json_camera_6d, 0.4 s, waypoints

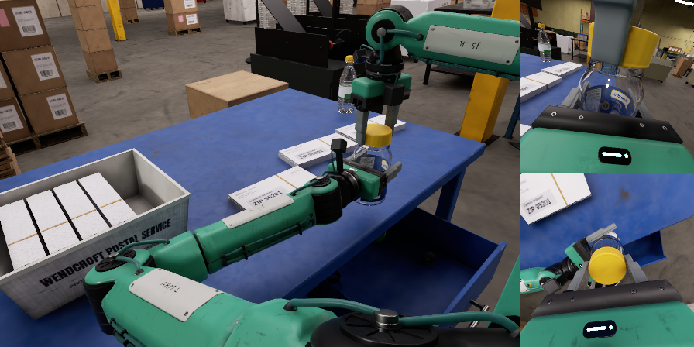R 241 -82 720, 4 86 51, 90 -25 35, 65. L 270 -27 777, 72 -38 58, 69 34 -64, 77. Camera 1392, -5 -86 -51
{"right": {"position": [0.241, -0.082, 0.720], "rotation": [-0.432, -0.442, 0.786, 0.901, -0.255, 0.352], "gripper": 0.065}, "left": {"position": [0.270, -0.027, 0.777], "rotation": [-0.049, -0.860, -0.508, 0.691, 0.338, -0.639], "gripper": 0.077}}

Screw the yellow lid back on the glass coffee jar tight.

{"right": {"position": [0.241, -0.079, 0.722], "rotation": [0.020, -0.510, 0.860, 0.999, -0.026, -0.038], "gripper": 0.055}, "left": {"position": [0.270, -0.028, 0.777], "rotation": [-0.051, -0.861, -0.507, 0.691, 0.336, -0.640], "gripper": 0.067}}
